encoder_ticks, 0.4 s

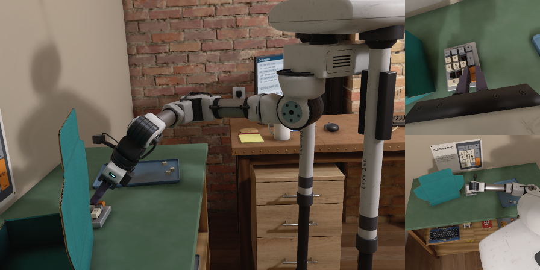R joints 56 86 -88 114 -131 86 79, 820 -39 50, 58 -22 -78, -35 -94 0, 13. Torso joints 600. Base. Camera 832 965 475, -29 -92 -27, -95 31 -5
2683,3027,1042,3347,559,3021,2950,13,600,0,0,2048

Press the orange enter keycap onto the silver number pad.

2683,3026,1041,3347,557,3020,2950,28,600,0,0,2048
